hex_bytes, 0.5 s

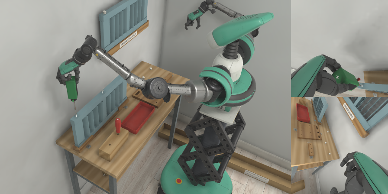R 388 975 1802, 0 100 1, -97 0 -26, 41, tips 16 9 116, 15 85 118, 6 43 74, -9 40 66, -21 39 59. L -286 813 972, 3 100 1, 100 -3 -1, 36, tips 18 -24 127, 23 -75 127, 3 -74 127, -10 -40 66, -22 -40 59. Base. Camera 1291, 4 68 74, 100 -6 0

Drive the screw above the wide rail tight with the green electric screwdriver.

8008008008008008009498008008008008008008008008008008008008008008007F57F782F80B7FF7E8C93800800800800800800800800800800800800800800800800800800
